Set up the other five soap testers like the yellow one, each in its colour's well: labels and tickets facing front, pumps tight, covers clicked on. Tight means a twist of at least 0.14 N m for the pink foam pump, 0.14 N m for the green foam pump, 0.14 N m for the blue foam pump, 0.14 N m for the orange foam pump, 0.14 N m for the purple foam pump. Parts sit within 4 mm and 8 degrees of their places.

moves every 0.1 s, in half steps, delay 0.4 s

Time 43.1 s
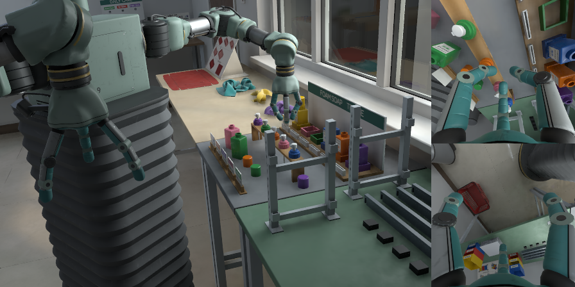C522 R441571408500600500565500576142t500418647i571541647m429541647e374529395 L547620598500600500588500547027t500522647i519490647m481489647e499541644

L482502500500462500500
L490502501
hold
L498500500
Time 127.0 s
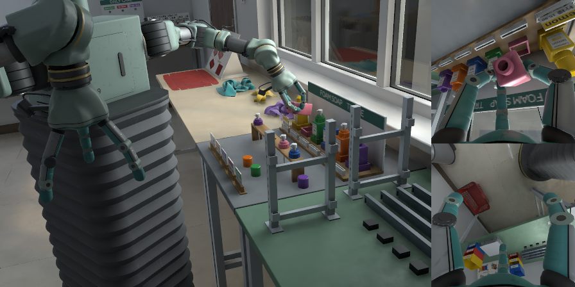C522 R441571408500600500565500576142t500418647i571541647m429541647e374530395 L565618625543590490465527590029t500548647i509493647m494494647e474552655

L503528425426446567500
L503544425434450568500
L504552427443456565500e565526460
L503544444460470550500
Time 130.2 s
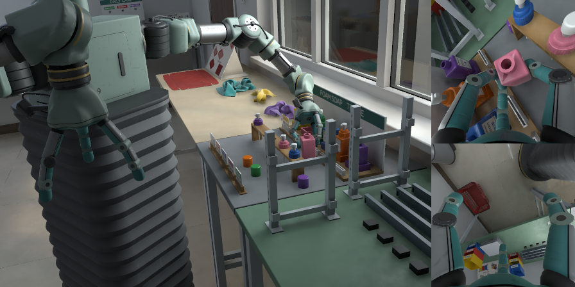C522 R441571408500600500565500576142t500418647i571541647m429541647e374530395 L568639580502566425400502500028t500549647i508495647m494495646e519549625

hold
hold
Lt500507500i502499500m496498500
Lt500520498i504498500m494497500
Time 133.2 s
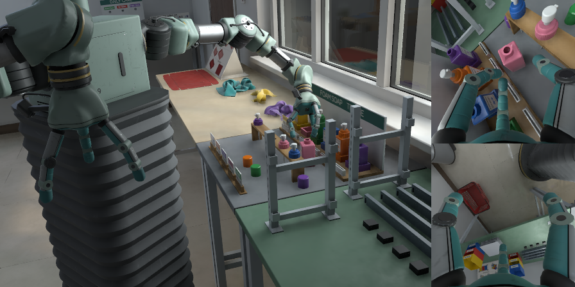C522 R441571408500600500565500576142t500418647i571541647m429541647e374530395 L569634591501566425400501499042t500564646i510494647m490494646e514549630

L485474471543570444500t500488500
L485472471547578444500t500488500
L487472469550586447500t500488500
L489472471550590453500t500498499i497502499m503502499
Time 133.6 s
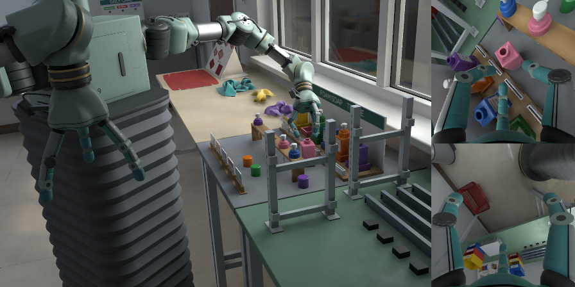C522 R441571408500600500565500576142t500418647i571541647m429541647e374530395 L568632590500573432402513515045t500544647i521488647m480488646e512547632

L489474471551594461500t500493497i489506495m511507495
L487474471549596468500t500498500i499500500m501501500
L485476471548594476500t500490498i492504496m507504497
L486478473545588484500t500485495i486508492m513507493
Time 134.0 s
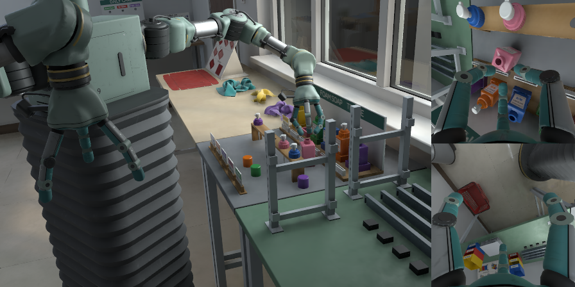C522 R441571408500600500565500576142t500418647i571541647m429541647e374530395 L565628585499591459434530569035t500529647i521488647m480488646e508543636

L488480479537570491500t500501501i504498502m496498502
L493484485528550496500t500505503i511494505m490494505
L495490492516528499500
L496496496
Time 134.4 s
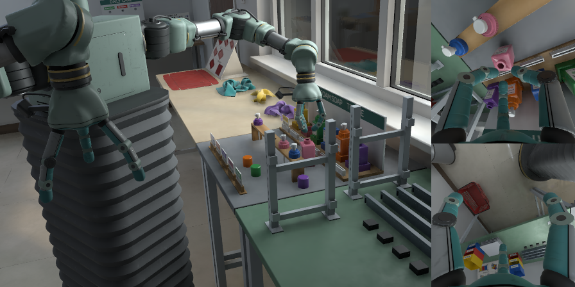C522 R441571408500600500565500576142t500418647i571541647m429541647e374530395 L564625581500599484480516597020t500522645i513492644m486492644e511543633

L496500500
Lm499499500
L498500500
hold
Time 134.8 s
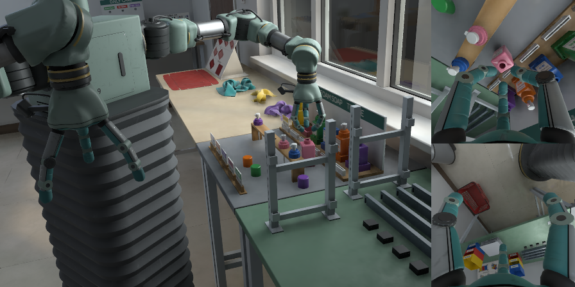C522 R441571408500600500565500576142t500418647i571541647m429541647e374530395 L563623579500600500510500600030t500524646i520489646m480489647e516543629

hold
hold
L496512500500504498500
L496528498500508498500
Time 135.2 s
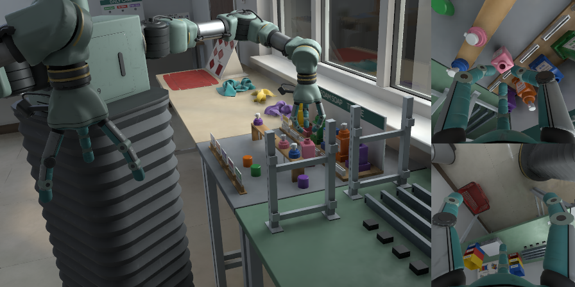C522 R441571408500600500565500576142t500418647i571541647m429541647e374530395 L563623579500600500510500599032t500524647i521488647m479488647e516544628

L496540498500508498500
L498542498500506500500
L498536500
L496528500
L496514500
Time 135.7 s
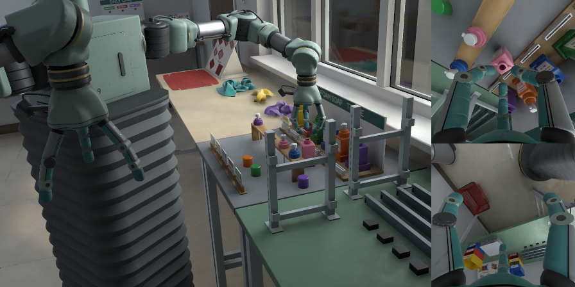C522 R441571408500600500565500576142t500418647i571541647m429541647e374530395 L563626579500600500512500599033t500524647i521488647m479488647e517544628

hold
hold
hold
L498498500t500495500i495503500m505503500
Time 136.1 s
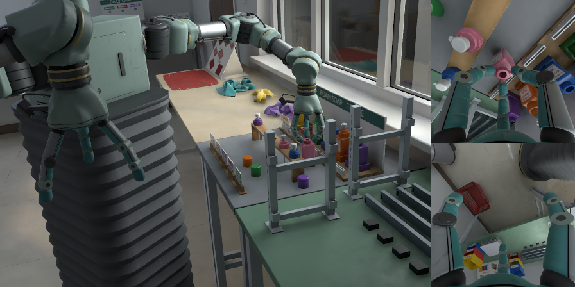C522 R441571408500600500565500576142t500418647i571541647m429541647e374530395 L563633578500600500515500599033t500524647i521488647m479488647e518546626

hold
Lt500495500i495503500m505503500
Lt500495500i495503500m505503500
Lt500495500i495503500m505503500
Lt500497500i497502500m501501500
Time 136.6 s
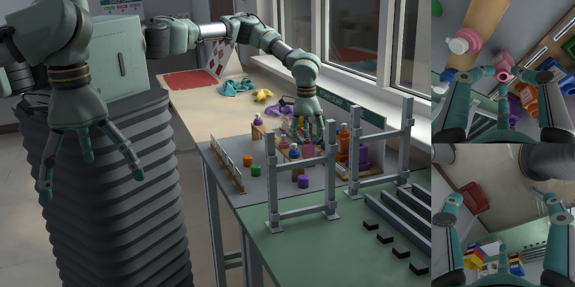C522 R441571408500600500565500576142t500418647i571541647m429541647e374530395 L562634578500600500515500599031t500523647i520488647m480488647e518546626

Lt500495497i493504496m507504496
Lt500491495i487507492m513508492
Lt500487493i483510489m518510489
Lm517509490
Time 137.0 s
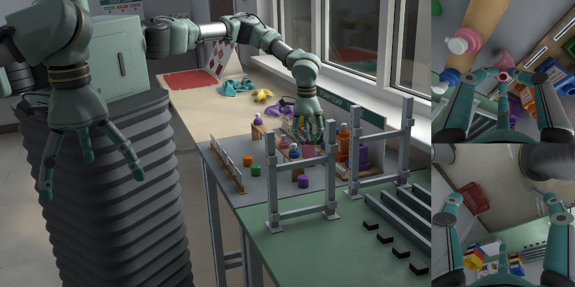C522 R441571408500600500565500576142t500418647i571541647m429541647e374530395 L562634578500600500515500599019t500518647i515491648m485491648e518546626

L498482500
L498462500m516508491
L499438508
L502418520500498500500
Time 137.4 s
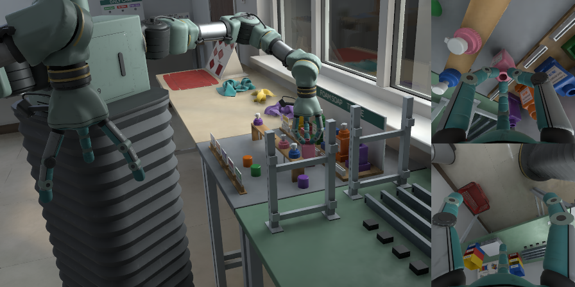C522 R441571408500600500565500576142t500418647i571541647m429541647e374530395 L563634578500600500515500599016t500516646i514492647m486492646e518546626

L508406543500496498500
L514402569500492500500
L520404591500490500500
L523406602500490500500
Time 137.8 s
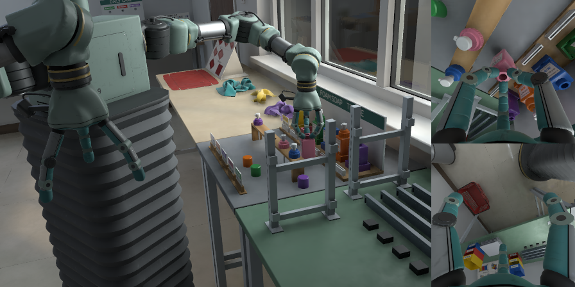C522 R441571408500600500565500576142t500418647i571541647m429541647e374530395 L563628579500600500515500599016t500516646i514492647m486492646e517545627

L526410608500490500500
L526416610500490500500e476498522
Re504504498 L526424610500488500500e483502516
L524434610502488500500
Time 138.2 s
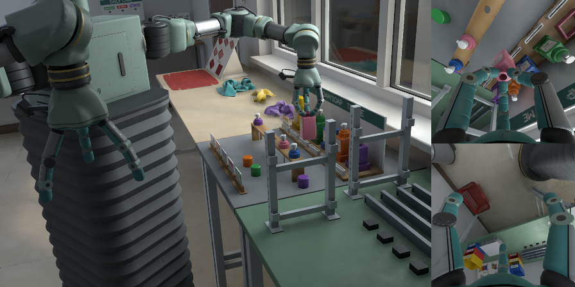C522 R441571408500600500565500576142t500418647i571541647m429541647e374530395 L566612591500600500510500599016t500516646i514492647m486492646e511542634

L524450608502488500500
L524474610502488500500
L524500608502488500500m517507491
L525526602502490500500
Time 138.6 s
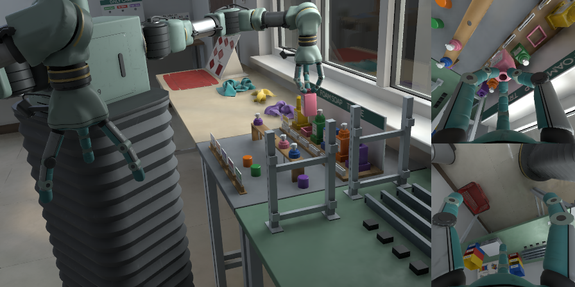C522 R441571408500600500565500576142t500418647i571541647m429541647e374530395 L570598610500600499504501600016t500516646i514492647m486492646e505541639

L522550586502492500500
L514572567502494500500
L508586541500496498500
L502594520
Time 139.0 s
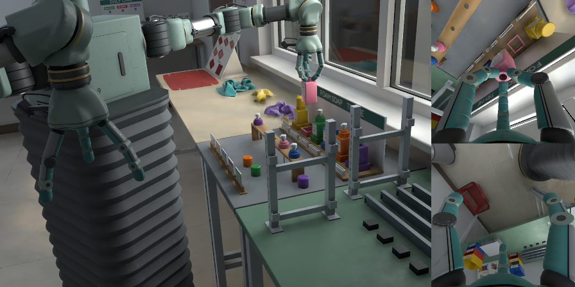C522 R441571408500600500565500576142t500418647i571541647m429541647e374530395 L575594630500600499496501600016t500516646i514492647m486492646e505540640

L499590506
L498576500
L498554500
L498530500
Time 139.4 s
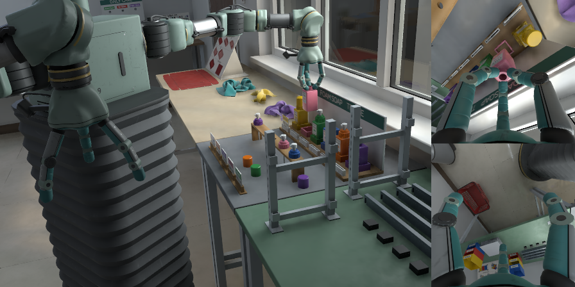C522 R441571408500600500565500576142t500418647i571541647m429541647e374530395 L578608641500600499493501600016t500516646i514492647m486492646e507541637

hold
L496500498
L496498500
hold
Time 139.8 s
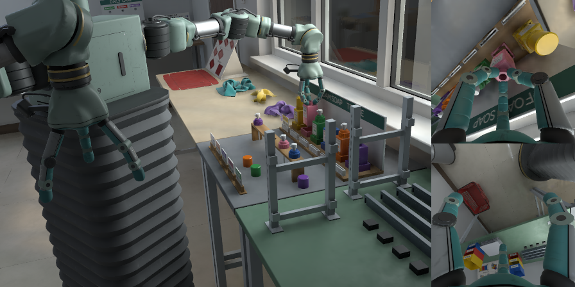C522 R441571408500600500565500576142t500418647i571541647m429541647e374530395 L578621641500600499493501600016t500516646i514492647m486492646e510543635

hold
hold
L496500498500496500500
L496506498500494502500
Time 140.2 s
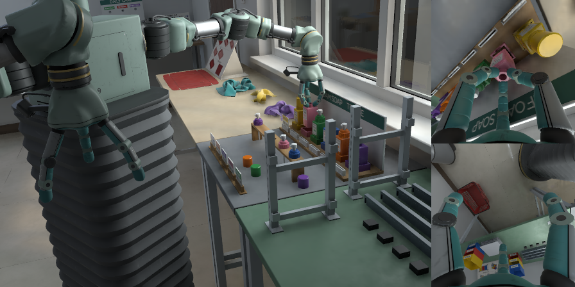C522 R441571408500600500565500576142t500418647i571541647m429541647e374530395 L578623641500600499493501600016t500516646i514492647m486492646e510543635

L496514498
L498518500
L496522500
L496522500
L496522500
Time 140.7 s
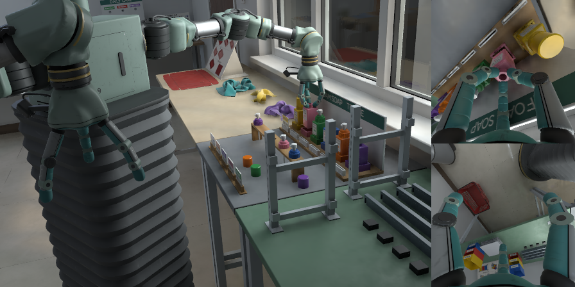C522 R441571408500600500565500576142t500418647i571541647m429541647e374530395 L578624641500600499491501600016t500516646i514492647m486492646e511543634

L498518500
L496510500
L498502500
Lm516507492
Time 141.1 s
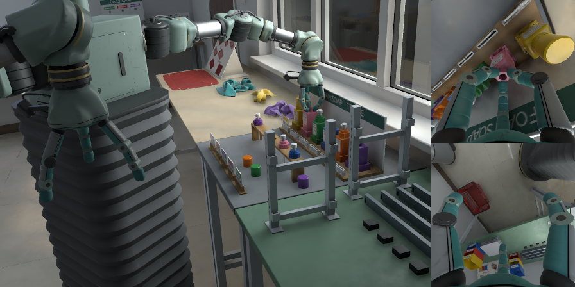C522 R441571408500600500565500576142t500418647i571541647m429541647e374530395 L578628641499600500490500600016t500516646i514492647m486492646e512544632

hold
hold
L496494498t500494497i491505495m508503496
L496490498t500501500i499500500m500501500
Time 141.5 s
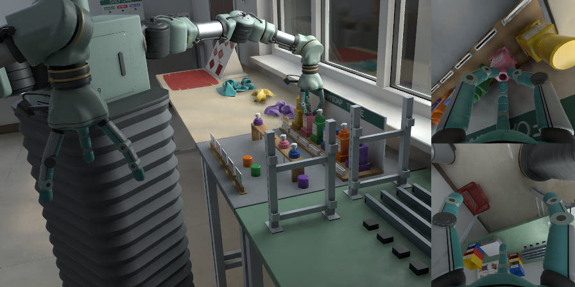C522 R441571408500600500565500576142t500418647i571541647m429541647e374530395 L578631641499600499490501600016t500516646i514492647m486492646e513545631

L496482498t500502500i501499500m499499500
L494472501t500503500i502499500m498499500
L482464500t500503499i503499499m498498499
L462462499t500502500i503498500m497498500
L430466498e427486563
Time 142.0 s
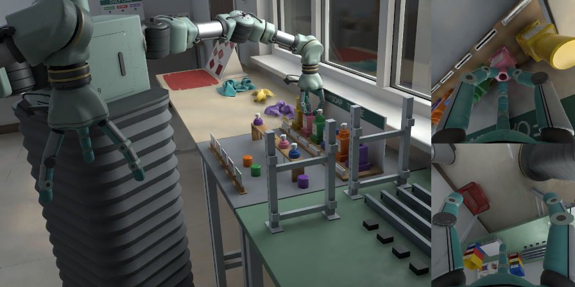C522 R441571408500600500565500576142t500418647i571541647m429541647e374530395 L578630641499600500490500600020t500518646i516491647m485491647e513545632

L403472498500502500500t500501501i501499500m498499500e406486575
L381478498e391488580
L371480495500504500500e386488572
L369484495500504500500
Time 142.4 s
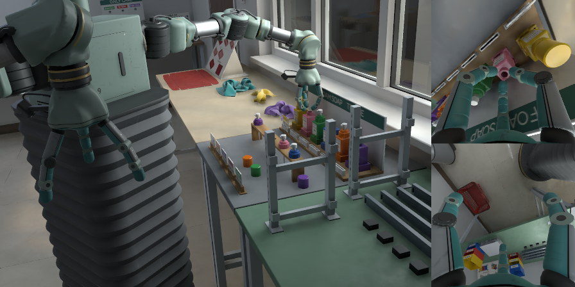C522 R441571408500600500565500576142t500418647i571541647m429541647e374530395 L574625641499600500490500600025t500521646i518490647m483490646e509543635

L369490495500504500500
L375496495
L383498496500502500500
L405500496e426490521
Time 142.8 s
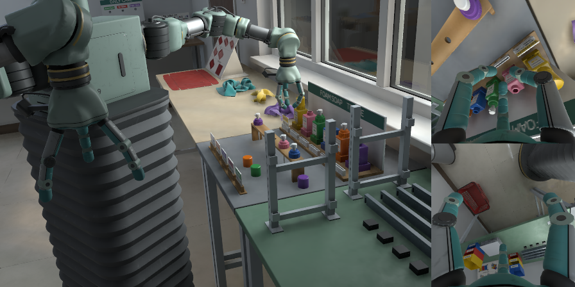C522 R441571408500600500565500576142t500418647i571541647m429541647e374531395 L555622641500600500492500600027t500522647i519489647m482489646e491540649

L432502498e449496513
L462504499e472504506
L484502499
L496502500
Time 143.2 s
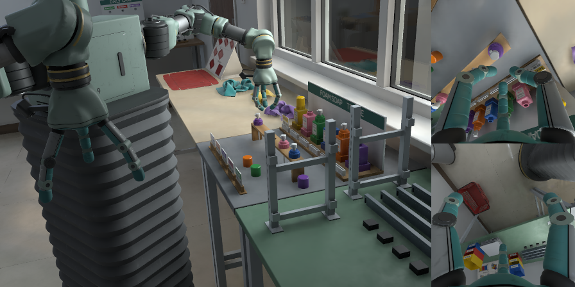C522 R441571408500600500565500576142t500418647i571541647m429541647e374530395 L534621640501600501493499600027t500522647i519489647m482489646e472537656

L498502500500502500500
hold
hold
hold
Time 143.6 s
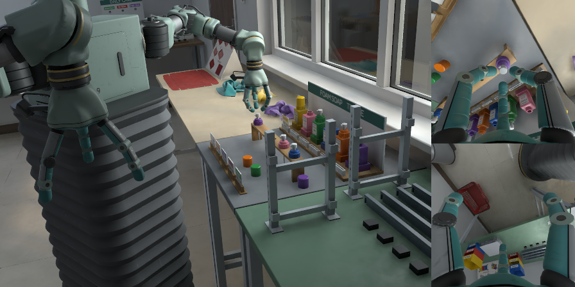C522 R441571408500600500565500576142t500418647i571541647m429541647e374530395 L527622639500600501493499600027t500522647i519489647m482489646e464537658

L498514500t500504500i504498500m496498500
L498534500498500502500t500509500i508495500m492496500
L500550500
L500552500
L498544500
